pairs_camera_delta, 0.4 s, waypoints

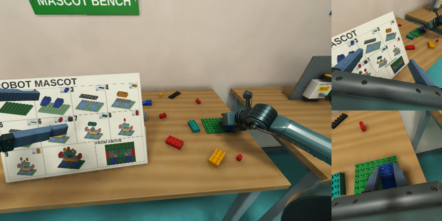R 270 41 608, -5 11 99, 100 -4 5, 30. L -245 2 277, 46 -10 88, 76 57 -33, 110. Base. Camera 415, 0 -82 -57

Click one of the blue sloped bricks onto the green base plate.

R: position x=-2 y=+6 z=+5 rotation rx=+0.0 ry=-0.4 rz=-0.3 grip=-30 | base forward=+0 left=+0 turn_left=+0.0
